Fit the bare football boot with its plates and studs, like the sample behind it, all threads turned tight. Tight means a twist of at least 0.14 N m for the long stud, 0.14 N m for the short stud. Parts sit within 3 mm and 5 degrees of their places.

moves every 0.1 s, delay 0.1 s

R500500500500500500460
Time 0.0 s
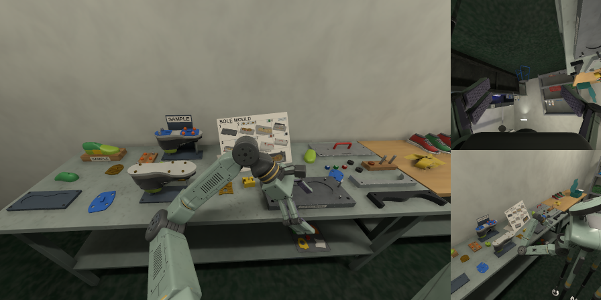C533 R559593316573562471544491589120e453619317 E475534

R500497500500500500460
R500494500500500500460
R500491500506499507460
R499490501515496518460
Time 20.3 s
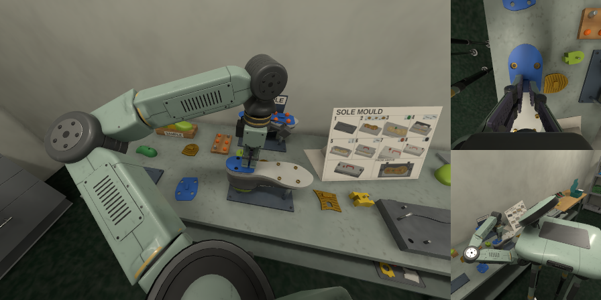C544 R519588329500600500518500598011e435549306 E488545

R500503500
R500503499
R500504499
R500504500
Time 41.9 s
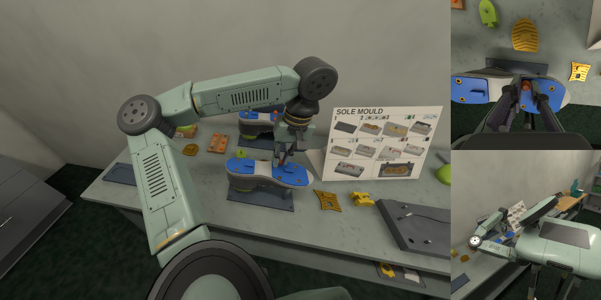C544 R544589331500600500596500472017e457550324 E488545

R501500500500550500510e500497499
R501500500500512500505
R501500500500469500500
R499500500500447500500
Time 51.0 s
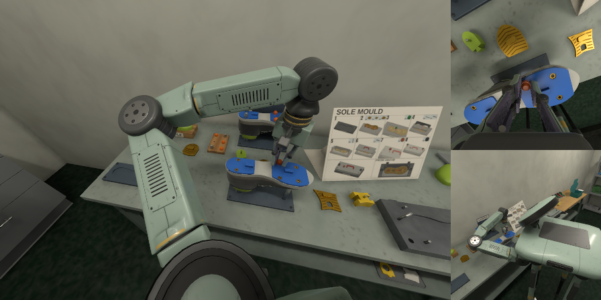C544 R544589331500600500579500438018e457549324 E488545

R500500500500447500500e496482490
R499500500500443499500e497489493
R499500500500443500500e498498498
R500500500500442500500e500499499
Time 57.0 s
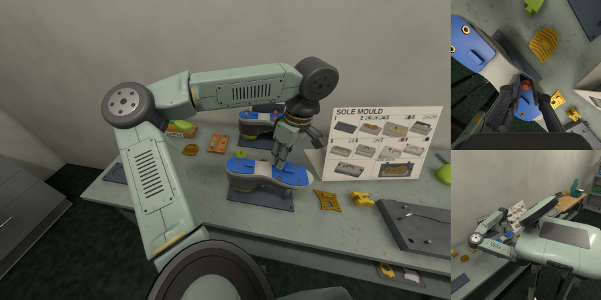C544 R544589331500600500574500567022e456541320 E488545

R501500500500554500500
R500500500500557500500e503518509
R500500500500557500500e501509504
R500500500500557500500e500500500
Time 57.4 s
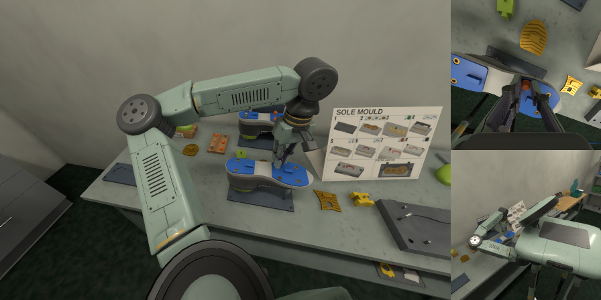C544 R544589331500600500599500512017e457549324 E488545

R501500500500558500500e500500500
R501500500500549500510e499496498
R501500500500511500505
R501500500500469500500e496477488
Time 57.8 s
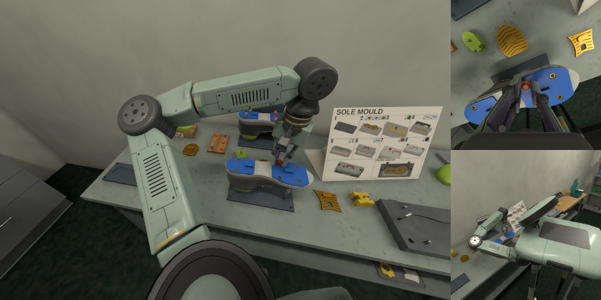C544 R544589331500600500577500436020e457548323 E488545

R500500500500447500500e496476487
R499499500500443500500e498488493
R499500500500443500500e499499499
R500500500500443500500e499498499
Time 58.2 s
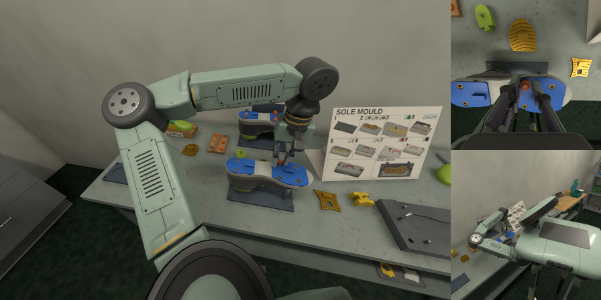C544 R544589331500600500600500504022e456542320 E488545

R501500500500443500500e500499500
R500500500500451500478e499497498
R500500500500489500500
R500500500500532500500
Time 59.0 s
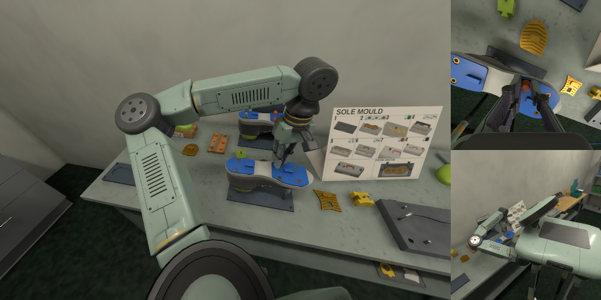C544 R544589331500600500599500513017e457549324 E488545

R501500500500557500500e501501501
R501500500500550500510e499495498
R501500500500511500505e497482491
R501500500500468500500
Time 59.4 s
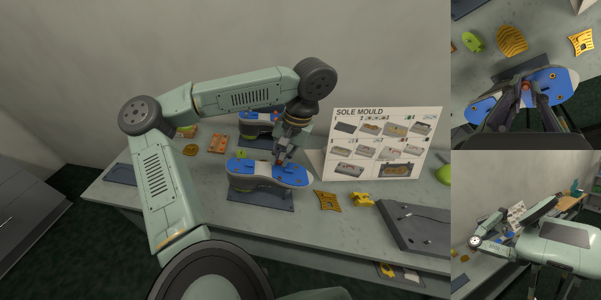C544 R544589331500600500578500437017e457549323 E488545

R500499500500447500500e498482491
R499499500500444500500e498491495
R500500500500442500500e499499499
R500501500500442500500e499498498
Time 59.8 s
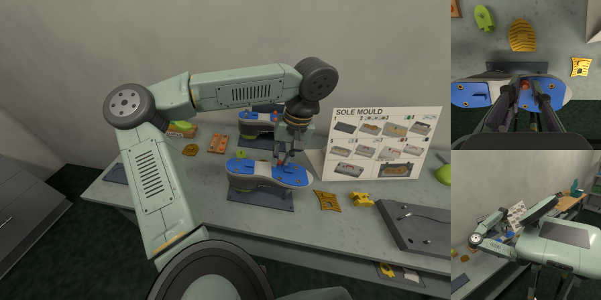C544 R544589331500600500600500493022e456542320 E488545

R500500500500443500500e499498499
R500500500500450500478e499500500
R500500500500489500500
R500500500500532500500
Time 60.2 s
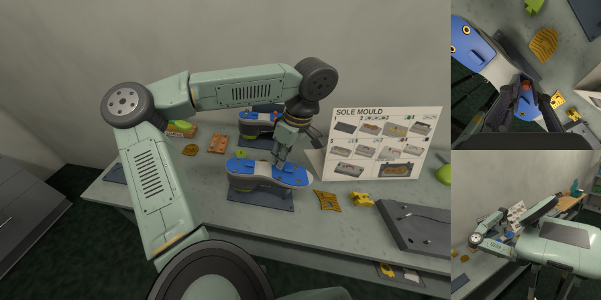C544 R544589331500600500572500569020e456543320 E488545

R500500500500553500500
R500500500500558500500e503520510
R500500500500557500500e502510505
R501500500500557500500e500500500
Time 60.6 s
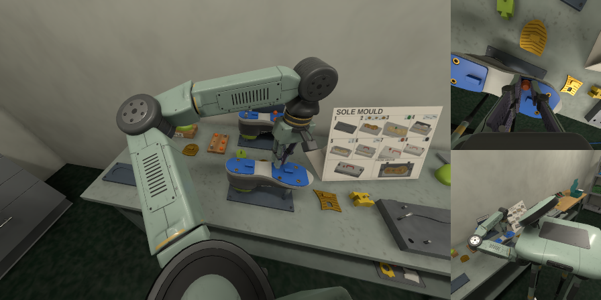C544 R544589331500600500599500512017e457550324 E488545

R501500500500556500500e500500500
R501500500500552500500e500497499
R501500500500535500500
hold
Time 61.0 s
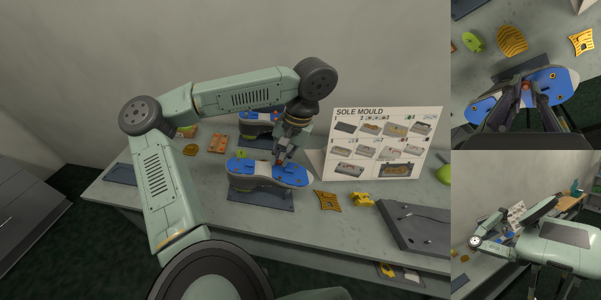C544 R544589331500600500573500431017e457550324 E488545

hold
hold
R500500500500500500500
hold
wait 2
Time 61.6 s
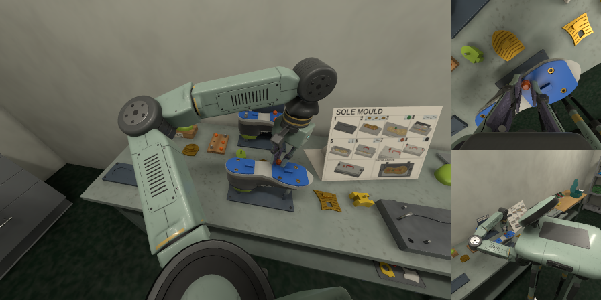C544 R544589331500600500569500428017e457550324 E488545

R501500500500476500510
R501499500500453500505
R501499500500443500500
R501500500500444499500e497482490
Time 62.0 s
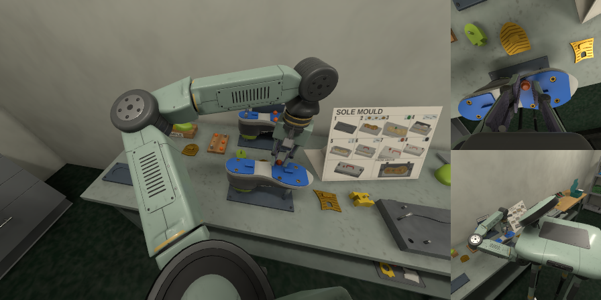C544 R544589331500600500596500473022e456543321 E488545

R500500500500443499500e498493495
R500500500500444500500e499501500
R500500500500442500500e500503502
R500500500500451500478e500501501
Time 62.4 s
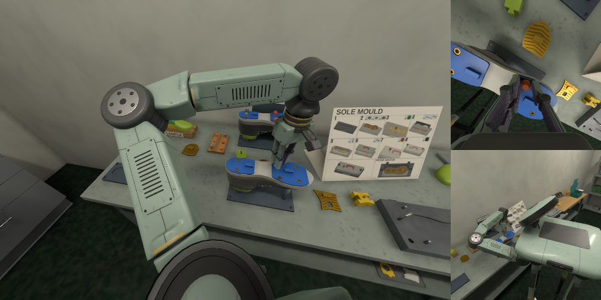C544 R544589331500600500584500554022e456542320 E488545

R500500500500490500500
R500500500500531500500
R500500500500552500500
R500500500500557500500e503516508
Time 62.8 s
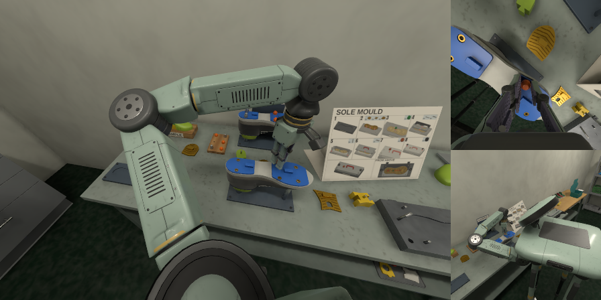C544 R544589331500600500590500543018e456545322 E488545

R500500501500558500500e502510505
R501500501500558500500e500500500
R501500501500557500500e501500500
R501500501500549500510e500496498
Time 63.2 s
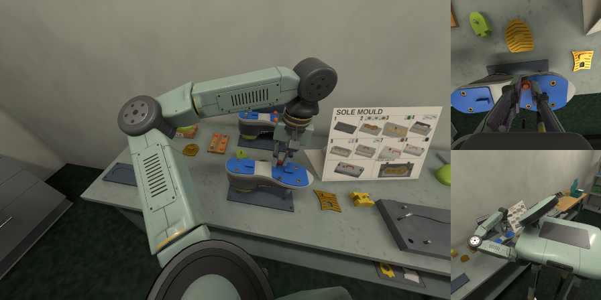C544 R544589331500600500592500461017e457550324 E488545

R501500501500511500505
R501500500500469500500e496477489
R500500499500447500500
R500499500500442500500e498484491
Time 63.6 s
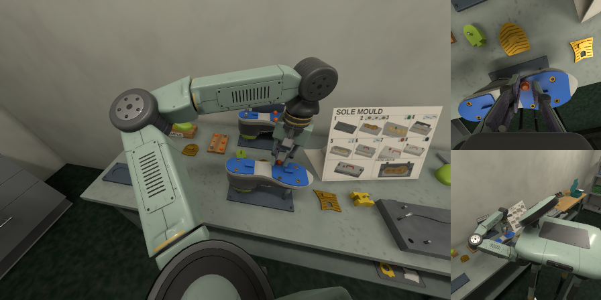C544 R545590331500600500596500473022e456542320 E488545

R500500500500443500500e499500499
R500500501500443500500e499500500
R500500500500442500500e499501501
R500500500500451500478
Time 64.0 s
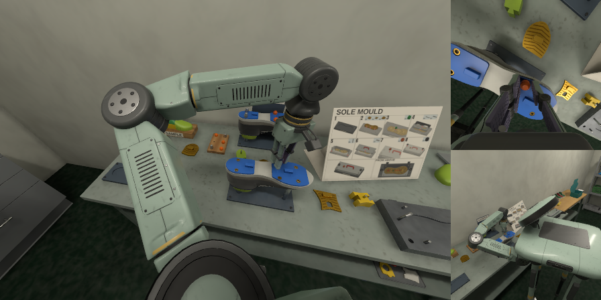C544 R544590331500600500584500554022e456542320 E488545

R500500500500490500500e500506503
R500499500500532500500
R500500500500553500500
R500500500500557499500e502522510
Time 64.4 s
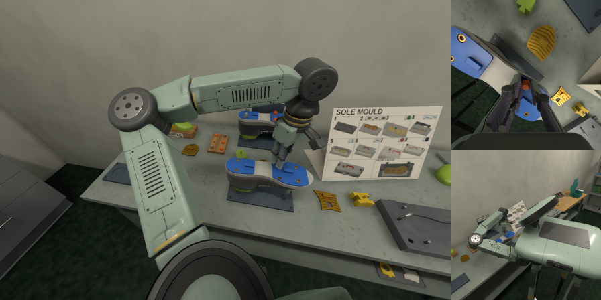C544 R544589331500600500594500534017e457547323 E488545

R500500500500558499500e501510504
R500500500500558500500e500500500
R501500500500557500500e501502501
R501500500500550500510e499495498
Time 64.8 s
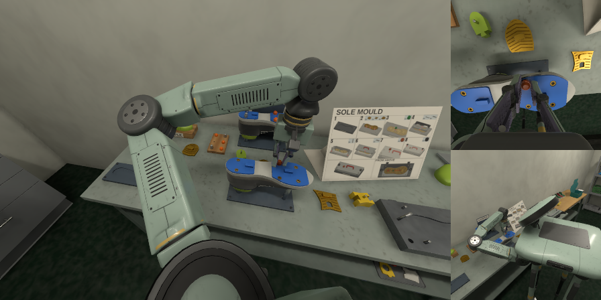C544 R544589331500600500592500462017e457550324 E488545

R501500500500511500505e497483492
R501500500500469500500
R500500500500447500500e497482490
R499500500500443500500e498489493
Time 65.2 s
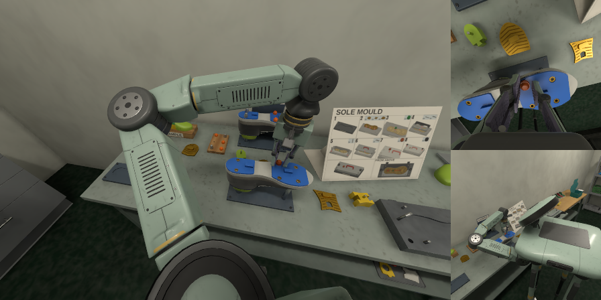C544 R545590331500600500593500463022e456544321 E488545

R499500500500442500500e498498498
R500499500500444500500e499499499
R501499500500443500500e500499500
R500500500500449500478e500500500
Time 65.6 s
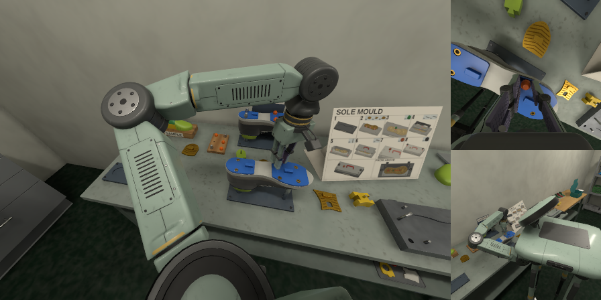C544 R544589331500600500589500545022e456541320 E488545

R500500500500484500500
R500500500500521500500
R500500500500540500500
R500500500500544500500
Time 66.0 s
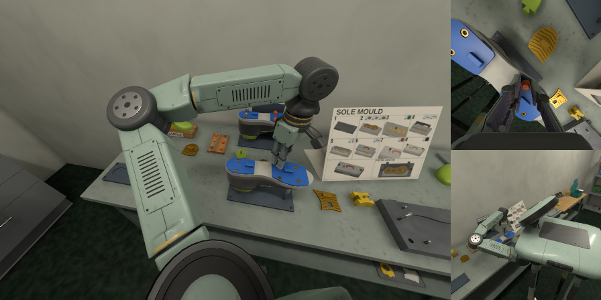C544 R544589331500600500585500552018e456544321 E488545

R500500500500545500500e501510505
R500500500500543499500e500505502
R501500500500543500500e500504502
R501500500500542500500e500499500
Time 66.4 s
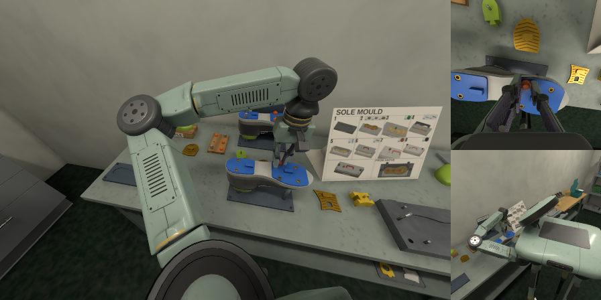C544 R544590331500600500600500490017e457550324 E488545

R501500500500530500500
R501500500500515500500
R500500500500507500500
hold
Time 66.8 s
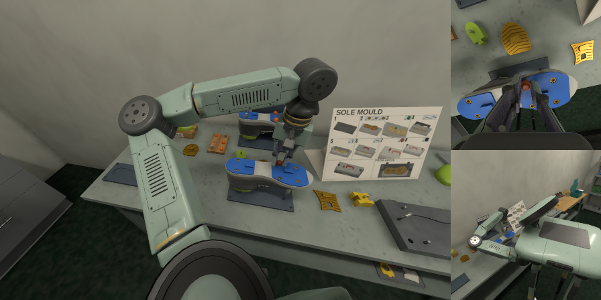C544 R544590331500600500590500455017e457550324 E488545

R500500500500502500500
hold
R501500500500502500500
hold
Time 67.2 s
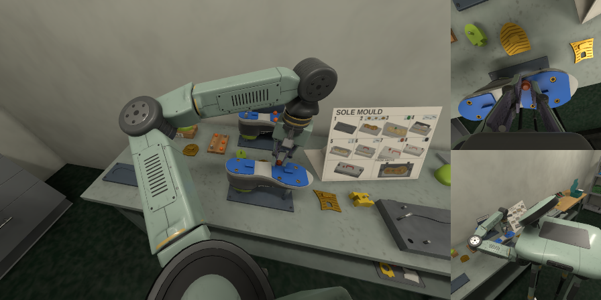C544 R544590331500600500589500454017e457551324 E488545

hold
R500500500500501500510
R500500500500501500507
hold
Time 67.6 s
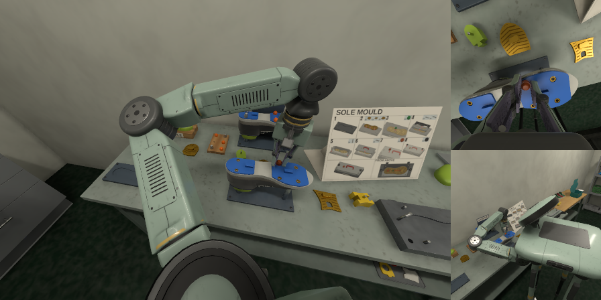C544 R544590331500600500588500453021e457551324 E488545

hold
R500497500
R498481502
R495466506501499499506
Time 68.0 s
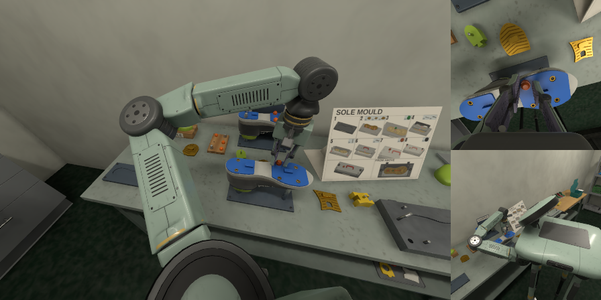C544 R544587332500600500588500453024e457549324 E488545

R483466519504496498500
R471478533508492496500
R465497541511489495500
R465513542512487496500
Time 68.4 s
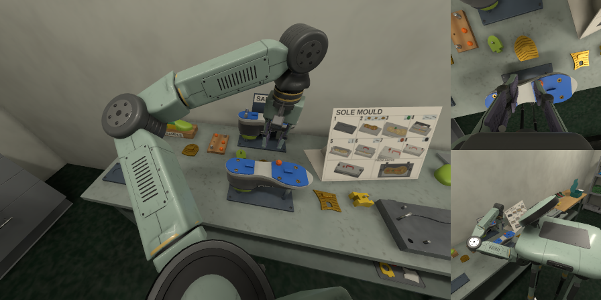C544 R534577343505599510593500462030e449548318 E488545

R466523541513486496500
R467528539512486496500
R468531536509487498500
R469533535505487499500
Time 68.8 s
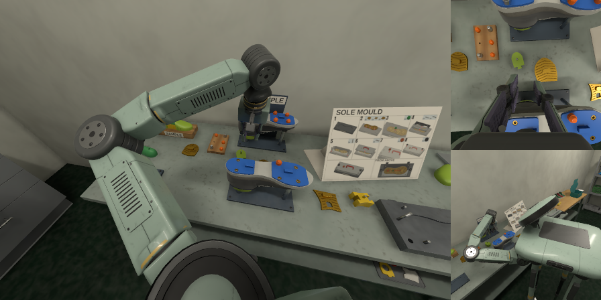C544 R519588360506596527598500481030e436557311 E488545

R470535534500487499500
R470536534495486499500
R470536534491486500500
R470536533489487500500
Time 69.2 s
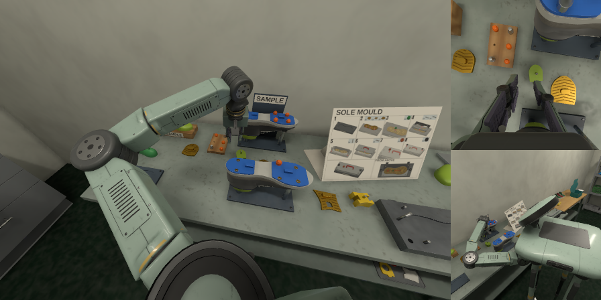C544 R508601373502597524600498499030e433563310 E488545

R472536531488487500500
R475535528488488500500
R484530518489490500500
R492524509492493500500
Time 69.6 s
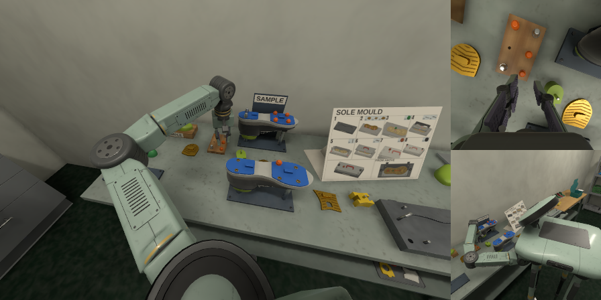C544 R496616385500600506599499517030e436569314 E488545

R498514503496496500500
R500507501
hold
R500500500500500500500
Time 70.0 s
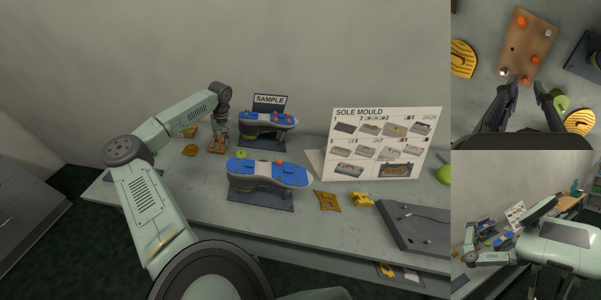C544 R495621386500600501598500522030e439572316 E488545

hold
hold
R500508500
R499516499499500501500
R498517499
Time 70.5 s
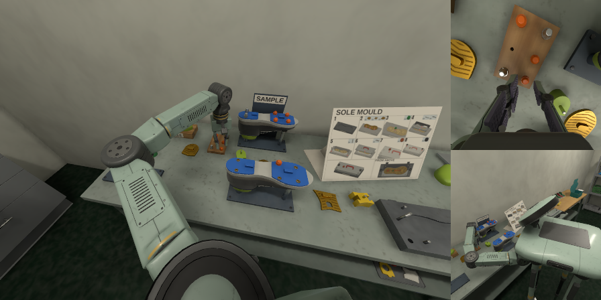C544 R495623386500600500598500522030e438573317 E488545

R499513500
R500508500
R500504500
hold
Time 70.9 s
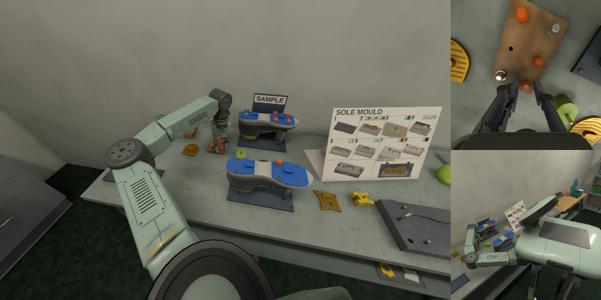C544 R495628386500600499598501522030e438575317 E488545

hold
R500500500500500500470
hold
hold
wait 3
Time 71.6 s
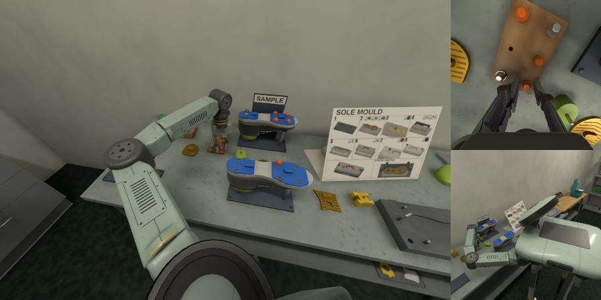C544 R495628386499600499598501522023e438575316 E488545

hold
hold
hold
hold
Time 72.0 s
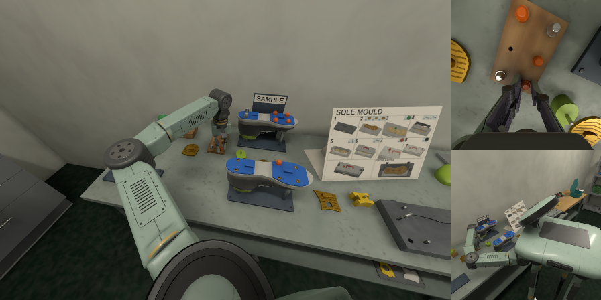C544 R495628386499600499598501522017e438575316 E488545

hold
hold
R500483500
R502465498501500500500
R509458489506500500500
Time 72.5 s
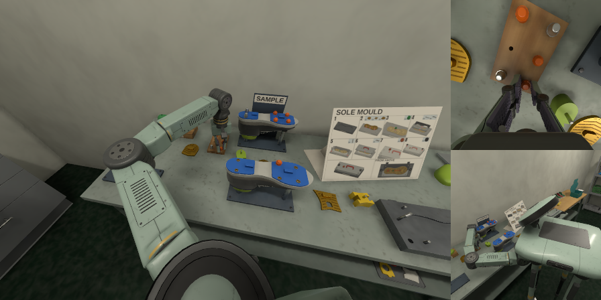C544 R495626386500600499598501522017e438574316 E488545

R516461478511500500500
R521464470513501499500
R523468467512501498500
R524470466512500497500e490490487
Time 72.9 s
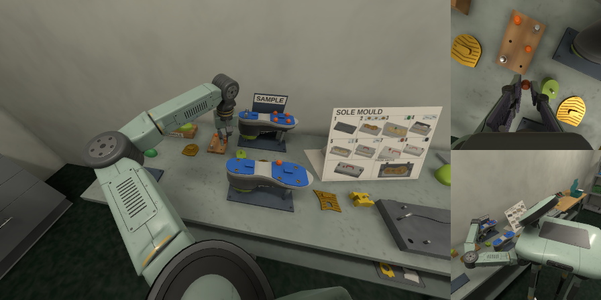C544 R502607377500599516598497521017e433564310 E488545

R525471465511500497500
R525471465507501497500
R526471465
R527471464500500497500
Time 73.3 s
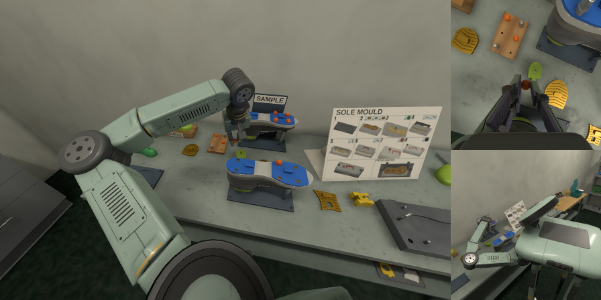C544 R512594362504595529598490520017e432558307 E488545

R527473463498500497500
R527474462495501498500
R527476461491501499500
R528480459489501501500
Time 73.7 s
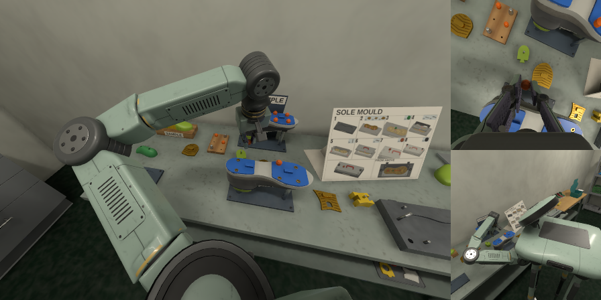C544 R524583346506596526597488520017e437550309 E488545

R529485459487500502500
R528495460487500503500
R526504463488500503500
R520508471490500503500
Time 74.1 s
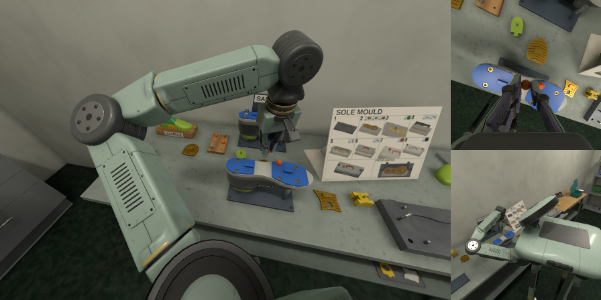C544 R534578331504599511598494521017e446543314 E488545

R514507480492500502500
R507505489495500501500
R503502496
hold
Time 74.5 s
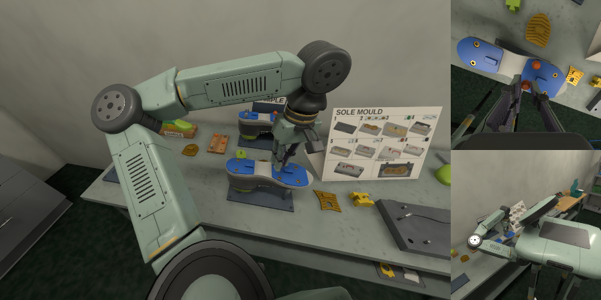C544 R540581322500600500598500521017e453541318 E488545

hold
hold
R501507494500501501500
R503513488
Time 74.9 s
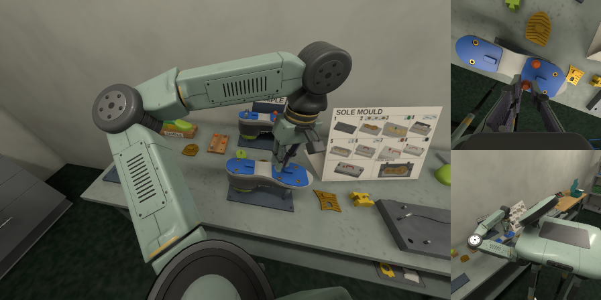C544 R541581322500600500598500521017e453541318 E488545

R503515488
R502512492
R500509496
R500507499
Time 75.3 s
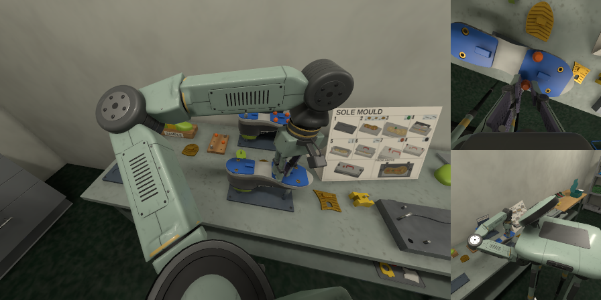C544 R542588317499600500598501520017e453543319 E488545

R500505500
R500503500500504500500
R500502500500523500500
R500502500500544500500
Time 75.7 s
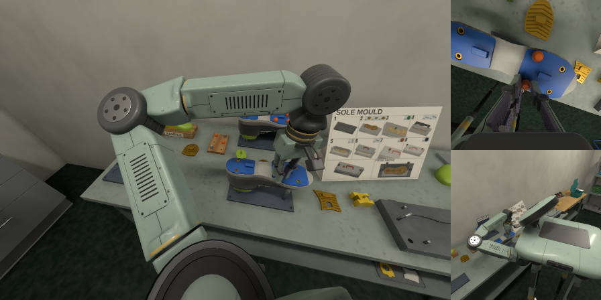C544 R542589317500600500600500508017e453545320 E488545

R500502500499556500500e504517509
R500502500499557500500e500503501
R500502500500559500500e499501500
R500502500500555500500e499499499
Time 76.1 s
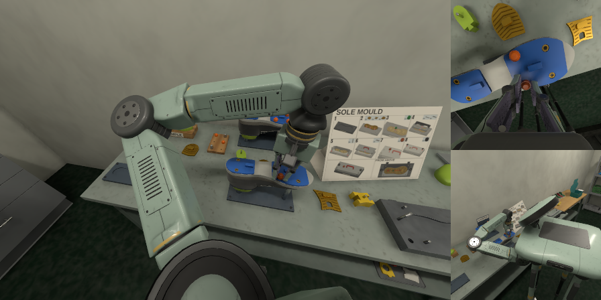C544 R542589317499600500581500441017e454549322 E488545

R500500500499534500500
R500497500500513500500
R500497500500503500500
hold
